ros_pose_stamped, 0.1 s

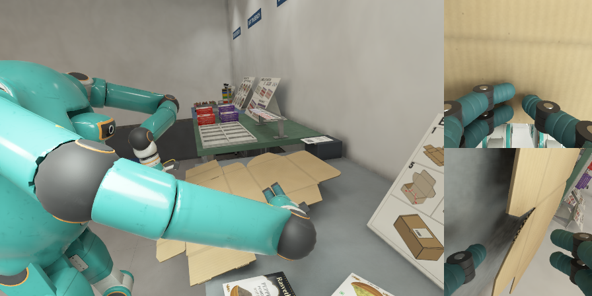R 611 -216 866, 31 88 -35, -40 46 79, 59, tips 0 -38 145, 12 38 146, -12 37 146. L 307 37 793, 21 0 -98, -1 -100 0, 6, tips 0 12 145, 12 -11 146, -12 -11 147. Base. Camera 402 -735 1197, 12 95 -29, 98 -16 -9
right_pose: {position: {x: 0.6107, y: -0.2156, z: 0.8662}, orientation: {x: -0.090, y: 0.817, z: 0.513, w: 0.246}}
right_gripper: {position: 0.0586}
right_thumb: {thumb_x: 0.0000, thumb_y: -0.0382, thumb_z: 0.1454}
right_index: {index_x: 0.0115, index_y: 0.0376, index_z: 0.1463}
right_middle: {middle_x: -0.0115, middle_y: 0.0373, middle_z: 0.1463}
left_pose: {position: {x: 0.3070, y: 0.0372, z: 0.7934}, orientation: {x: 0.994, y: -0.004, z: 0.105, w: 0.002}}
left_gripper: {position: 0.0063}
left_thumb: {thumb_x: 0.0000, thumb_y: 0.0123, thumb_z: 0.1453}
left_index: {index_x: 0.0115, index_y: -0.0109, index_z: 0.1461}
left_middle: {middle_x: -0.0115, middle_y: -0.0112, middle_z: 0.1468}
base: {forward: 0.0000, left: 0.0000, turn_left: 0.000}

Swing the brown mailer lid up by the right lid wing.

right_pose: {position: {x: 0.6252, y: -0.1879, z: 0.8654}, orientation: {x: -0.064, y: 0.821, z: 0.517, w: 0.236}}
right_gripper: {position: 0.0591}
right_thumb: {thumb_x: 0.0000, thumb_y: -0.0385, thumb_z: 0.1454}
right_index: {index_x: 0.0115, index_y: 0.0380, index_z: 0.1463}
right_middle: {middle_x: -0.0115, middle_y: 0.0376, middle_z: 0.1463}
left_pose: {position: {x: 0.3072, y: 0.0371, z: 0.7930}, orientation: {x: 0.995, y: -0.004, z: 0.104, w: 0.002}}
left_gripper: {position: 0.0066}
left_thumb: {thumb_x: 0.0000, thumb_y: 0.0126, thumb_z: 0.1453}
left_index: {index_x: 0.0115, index_y: -0.0101, index_z: 0.1460}
left_middle: {middle_x: -0.0115, middle_y: -0.0117, middle_z: 0.1466}
base: {forward: 0.0000, left: 0.0002, turn_left: 0.000}
